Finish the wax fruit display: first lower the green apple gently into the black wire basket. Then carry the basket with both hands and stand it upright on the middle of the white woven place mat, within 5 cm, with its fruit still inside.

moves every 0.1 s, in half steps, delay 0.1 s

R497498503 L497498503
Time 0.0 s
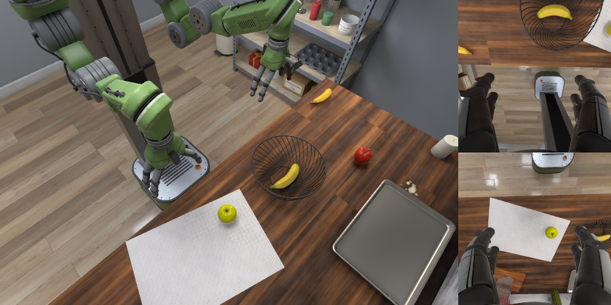C556 R459649337500600500573500568126t518426647i518574647m482574647r482426647e410614391 L534648421500600500427500432126t518574647i518426647m482426647r482574647e480613469

R503506503499500499500t500506500i500494500m500494500r500506500
R509516503497500497500t500512500i500489500m500489500r500511500
R520534505494500495500i500489500m500489500r500511500
R534550507491500492500t500509499i500490499m500490499r500510499e512560508
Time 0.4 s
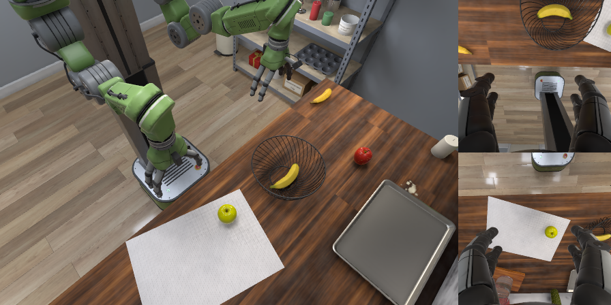C556 R460651337501600499573500568115t518435647i518566647m482566647r482434647e410616391 L534648421500600500427500432126t518574647i518426647m482426647r482574647e480613469

R541564509488500489500t500506500i500496500m500496500r500504500e509566514 Le504500496
R548570507485500486500t500504500i500496500m500496500r500504500e509574517 Le503498497
R550574508485500486500t500503501i500488501m500488501r500512501
R550576508485500486500t500497500i500498500m500498500r500502500
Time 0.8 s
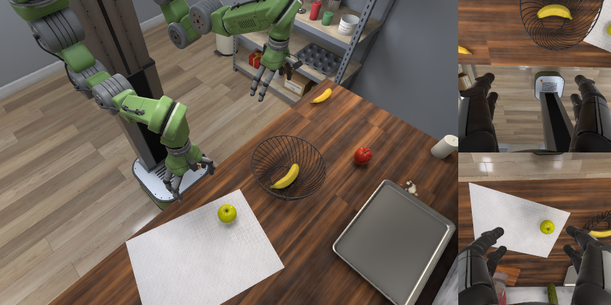C556 R471666338509599490573500568100t518442647i518559647m482559647r482441647e412630394 L534648421500600500427500432126t518574647i518426647m482426647r482574647e480613469

R550576508485500486500t500499500i500498500m500498500r500502500
R548578507487500485500t500500499i500505499m500505499r500495499
R545574504487500485500
R540568502485500486500t500501500
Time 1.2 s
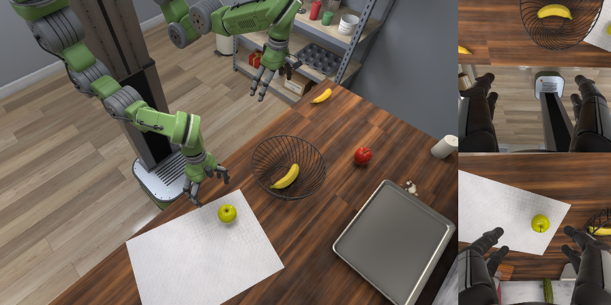C556 R482683339518597481573500568098t518442647i518556647m482556647r482444647e414645398 L534648421500600500427500432126t518574647i518426647m482426647r482574647e479613469

R533560500487500488500
R523550499490500490500
R514536497493500493500
R507522496496500493500
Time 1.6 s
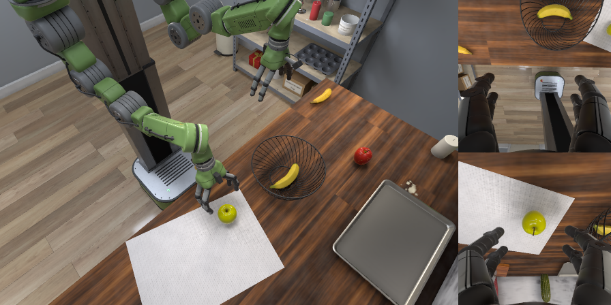C556 R489695339524593474573500568099t518442647i518557646m482557646r482443646e414654401 L534648421500600500427500432126t518574647i518426647m482426647r482574647e480613470

R503512497
hold
hold
hold
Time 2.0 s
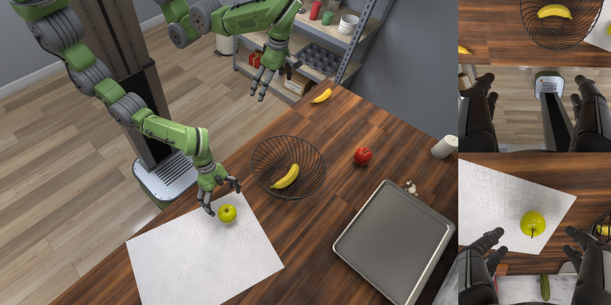C556 R490698338526592472573500568099t518442647i518557646m482557646r482443646e413656402 L534648421500600500427500432126t518574647i518426647m482426647r482574647e480613470

hold
hold
R496496502
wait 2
R497500500t500502500i500499500m500499500r500501500
R500508497t500506500i500494500m500494500r500506500
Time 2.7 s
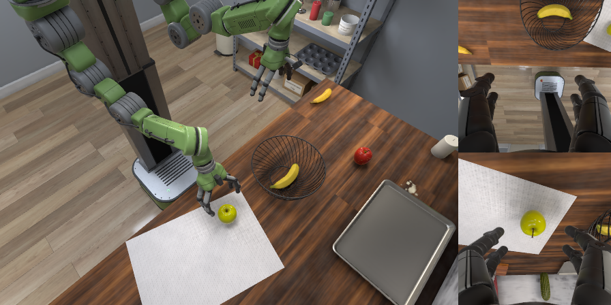C556 R490697338526592472573500568099t518442647i518557646m482557646r482443646e413656402 L534648421500600500427500432126t518574647i518426647m482426647r482574647e480613469

R503520494
R510536490i500494500m500494500r500506500
R512550487i500494500m500494500r500506500
R512550484t500501500i500494500m500494500r500506500
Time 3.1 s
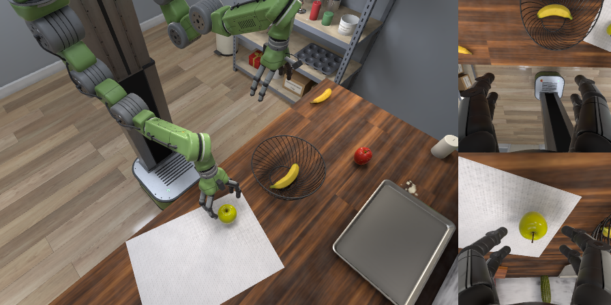C556 R491703336526592472573500568087t518448647i518551646m482551646r482449646e414656401 L534648422500600500427500432126t518574647i518426647m482426647r482574647e480613469

R511546486t500502500i500494500m500494500r500506500
R508538488t500503500i500495500m500495500r500505500
R504530493t500504500i500494500m500494500r500506500
R503520497t500504500i500495500m500495500r500505500
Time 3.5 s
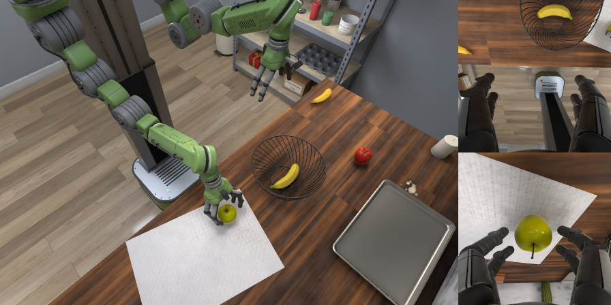C556 R494713333526593473573500568079t518450647i518545646m482545646r482455646e416656399 L534648421500600500427500432126t518574647i518426647m482426647r482574647e479613470

R501510499t500504500i500495500m500495500r500505500
R500504500t500504500i500495500m500495500r500505500
Rt500504500i500495500m500495500r500505500
Rt500505500i500495500m500495500r500505500
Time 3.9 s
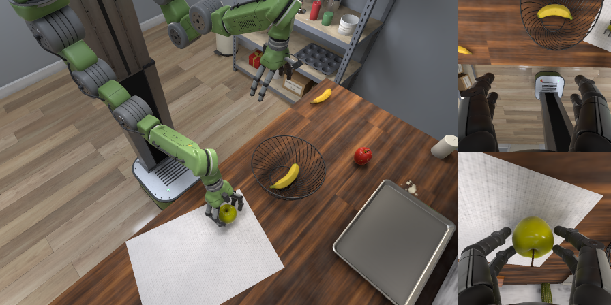C556 R495716332526592472573500568068t518455647i518539646m482539646r482461646e417656398 L534648422500600500427500432126t518574647i518426647m482426647r482574647e479613470

Rt500505500i500495500m500495500r500505500
Rt500505500i500495500m500495500r500505500
Rt500501500i500500501m500495500r500505500
Rm500495500r500499500
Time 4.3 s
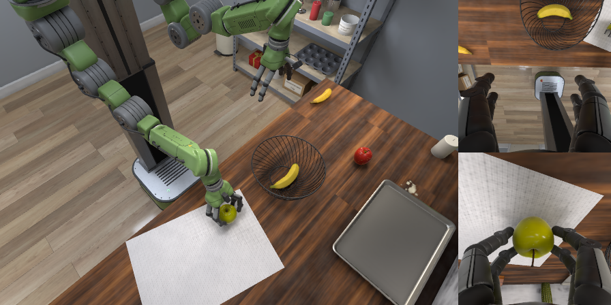C556 R495716332526592472573500568060t518460647i518536647m482534646r482465646e417656398 L534648421500600500427500432126t518574647i518426647m482426647r482574647e479613470

Ri500499500m500499500r500501500
Rt500506499i500491498m500494499r500507499
Rt500511499i500485497m500488498r500515498
Rt500514498i500481496m500483496r500519496
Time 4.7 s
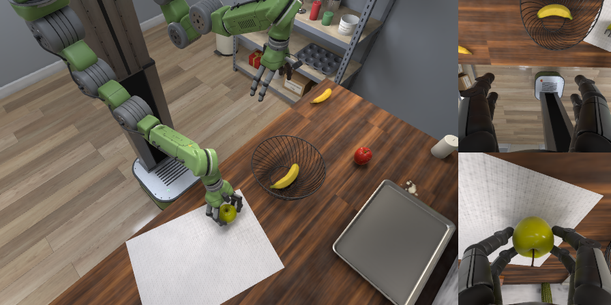C556 R495716332526592472573500568059t518460647i518535647m482532646r482466646e417656398 L534648421500600500427500432126t518574647i518426647m482426647r482574647e479613470

Rm500485496r500517496
R499496501 L500500500t500497500i500503500m500503500r500497500
R499482501500498500500 L513502495494498500500t500492500i500509500m500509500r500491500
R503464506500494500500 L528506488489496500500t500488500i500512500m500512500r500488500
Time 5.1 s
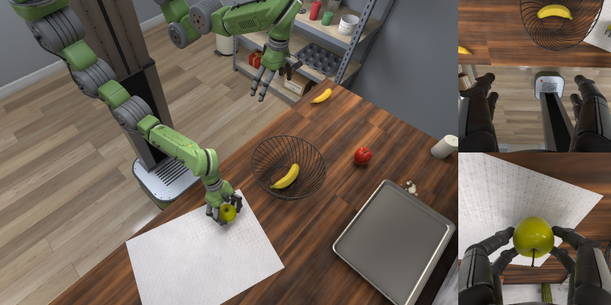C556 R494715332526592472573500568057t519462647i518535646m482530646r482468646e417656398 L535648421500600500427500432126t518572647i518428647m482428647r482572647e480613469

R515440517500492500500 L552514477482496502500t500489500i500511500m500511500r500489500
R528424532500490500500 L573518469475494504500t500492500i500511500m500511500r500489500
R541418544499488501500 L585522465469492504500t500494500i500511500m500511500r500489500
R551424554499486501500 L591524465468490502500t500495500i500511500m500511500r500489500
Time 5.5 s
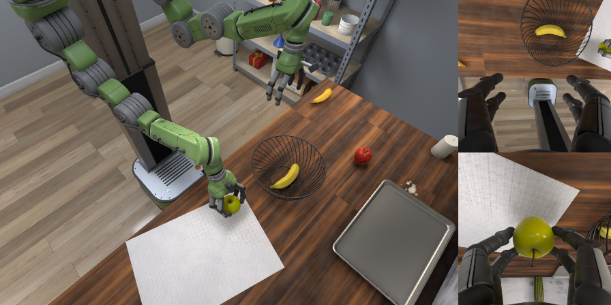C556 R499702337528592474568500573057t519462647i518535646m482530646r482469646e418653399 L547652415497599485430487429101t518559647i518442647m482442647r482558647e489616467

R558428558500486500500 L589522463469490501500t500495500i500511500m500511500r500489500
R560436562500488500500 L582520465469492501500t500493500i500510500m500510500r500490500
R563444565500488500500 L567516470473492499500t500492500i500504500m500504500r500496500
R564454566501486499500 L553512476477494498500t500491500i500504500m500504500r500496500
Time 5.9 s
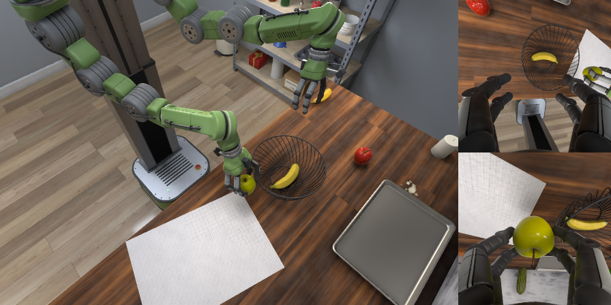C556 R512688350530592476561501579057t519462647i518535646m482530646r482469646e426647402 L566657406495593465436470430081t518552647i518455647m482455647r482545647e503619466

R566464570501486499500 L535508483483496498500t500498500i500501500m500501500r500499500
R566474573500486500500 L522504491489496498500t500496500i500514499m500514499r500486499
R566482570500486500500 Lt500501500i500501500m500501500r500499500
R563490565501488499500 Lt500496500
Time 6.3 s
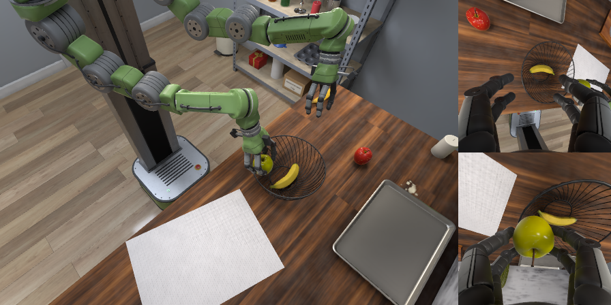C556 R528682365532592479552501585057t519462647i518535646m482530646r482469646e435638407 L574659403496589455437463431069t518546647i518461647m482461647r482539647e509619466

R551496556501490499500 Lm500495500r500505500
R540498545501492499500
R526498530500494497500 Li500499500
R516498521499496499500
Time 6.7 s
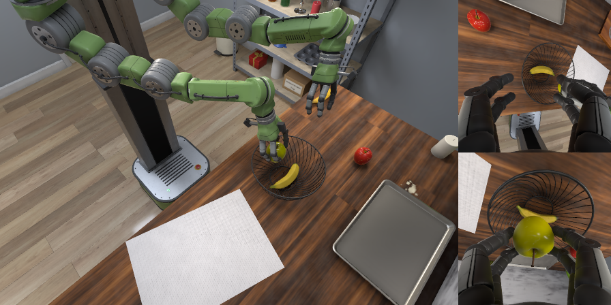C556 R539682376534593482546500589057t519462647i518535646m482530646r482469646e443631411 L574659403497589455437463431070t518543647i518458647m482458647r482542647e509619467

R505498510
hold
hold
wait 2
R493498502
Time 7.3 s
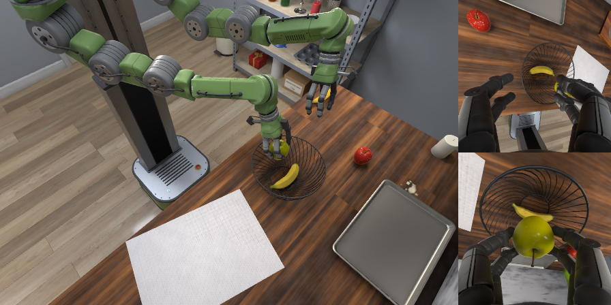C556 R541682378534592482545500589057t519462647i518535646m482530646r482469646e445628412 L574659403497589455437463431070t518543647i518458647m482458647r482542647e509619467

L492496500
hold
hold
hold
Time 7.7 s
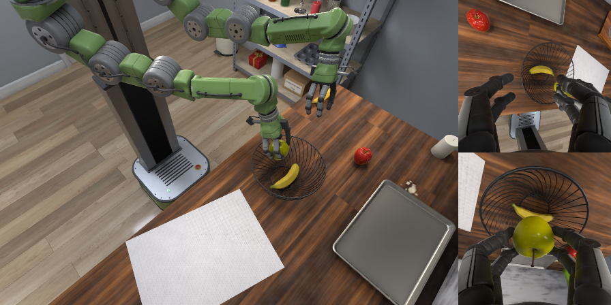C556 R541682378534592482545500589057t519462647i518535646m482530646r482469646e445629412 L574658403497589455437463431070t518543647i518458647m482458647r482542647e509620467

R494500500 L496502502
R494510500e503506497 L496512502e506514497
R494526500e503522497 L496526502e506528497
R494540500e503534497 L494538500e504538498
